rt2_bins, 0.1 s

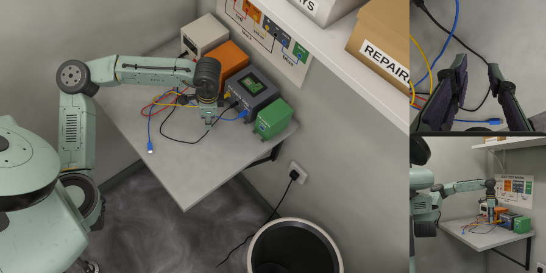R 692 50 98, 7 2 -100, -58 -82 -6, 28. Base. Camera 234 -485 1196, 32 39 -86, 80 -60 3

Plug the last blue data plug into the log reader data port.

0 112 133 128 132 126 99 196 128 128 128
